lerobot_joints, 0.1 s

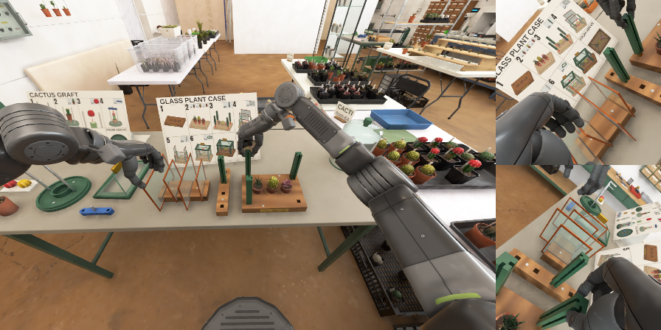R joints 79 16 -55 66 93 -84 -46, 554 -9 165, 0 5 -100, -2 100 5, 3, tips 15 36 124, 15 63 125, 7 45 63, -10 43 56, -22 42 51. L joints 92 75 -72 127 79 -73 35, 419 263 202, 0 0 -100, -94 33 0, 48, tips 15 -15 124, 21 -78 126, 4 -78 126, -12 -78 122, -28 -81 109. Torso joints 264. Base. Head -1 40. Camera 110 1 537, 72 -1 -69, -1 -100 0
{"right_j1.pos": 79.4, "right_j2.pos": 15.6, "right_j3.pos": -54.6, "right_j4.pos": 65.9, "right_j5.pos": 92.6, "right_j6.pos": -84.3, "right_j7.pos": -46.2, "right_grip.pos": 3, "right_thumb_x.pos": 15.2, "right_thumb_y.pos": 35.9, "right_thumb_z.pos": 123.8, "right_index_x.pos": 15.4, "right_index_y.pos": 63.4, "right_index_z.pos": 125.2, "right_middle_x.pos": 6.6, "right_middle_y.pos": 45.1, "right_middle_z.pos": 62.5, "right_ring_x.pos": -10.0, "right_ring_y.pos": 42.7, "right_ring_z.pos": 56.0, "right_little_x.pos": -21.8, "right_little_y.pos": 41.7, "right_little_z.pos": 50.8, "left_j1.pos": 91.8, "left_j2.pos": 74.7, "left_j3.pos": -71.7, "left_j4.pos": 127.2, "left_j5.pos": 78.9, "left_j6.pos": -72.6, "left_j7.pos": 34.8, "left_grip.pos": 50, "left_thumb_x.pos": 15.0, "left_thumb_y.pos": -15.2, "left_thumb_z.pos": 124.4, "left_index_x.pos": 21.2, "left_index_y.pos": -77.5, "left_index_z.pos": 125.8, "left_middle_x.pos": 3.6, "left_middle_y.pos": -78.4, "left_middle_z.pos": 125.6, "left_ring_x.pos": -12.4, "left_ring_y.pos": -78.2, "left_ring_z.pos": 121.9, "left_little_x.pos": -27.8, "left_little_y.pos": -80.6, "left_little_z.pos": 109.5, "t1.pos": 263.8, "forward.pos": 0.0, "left.pos": 0.0, "turn_left.pos": 0.0, "pan.pos": -0.7, "tilt.pos": 40.1}

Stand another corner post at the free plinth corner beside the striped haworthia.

{"right_j1.pos": 78.9, "right_j2.pos": 15.7, "right_j3.pos": -54.7, "right_j4.pos": 65.9, "right_j5.pos": 92.5, "right_j6.pos": -84.1, "right_j7.pos": -46.5, "right_grip.pos": 0, "right_thumb_x.pos": 21.4, "right_thumb_y.pos": 76.3, "right_thumb_z.pos": 100.2, "right_index_x.pos": 24.2, "right_index_y.pos": 21.4, "right_index_z.pos": 100.2, "right_middle_x.pos": 6.6, "right_middle_y.pos": 45.2, "right_middle_z.pos": 62.4, "right_ring_x.pos": -10.3, "right_ring_y.pos": 42.0, "right_ring_z.pos": 56.2, "right_little_x.pos": -21.4, "right_little_y.pos": 41.7, "right_little_z.pos": 50.7, "left_j1.pos": 91.8, "left_j2.pos": 74.7, "left_j3.pos": -71.7, "left_j4.pos": 127.2, "left_j5.pos": 78.9, "left_j6.pos": -72.6, "left_j7.pos": 34.8, "left_grip.pos": 50, "left_thumb_x.pos": 15.1, "left_thumb_y.pos": -14.8, "left_thumb_z.pos": 124.5, "left_index_x.pos": 21.3, "left_index_y.pos": -77.4, "left_index_z.pos": 125.8, "left_middle_x.pos": 3.6, "left_middle_y.pos": -78.5, "left_middle_z.pos": 125.6, "left_ring_x.pos": -12.4, "left_ring_y.pos": -78.3, "left_ring_z.pos": 121.9, "left_little_x.pos": -27.8, "left_little_y.pos": -80.8, "left_little_z.pos": 109.5, "t1.pos": 263.8, "forward.pos": 0.0, "left.pos": 0.0, "turn_left.pos": 0.0, "pan.pos": -0.7, "tilt.pos": 40.1}
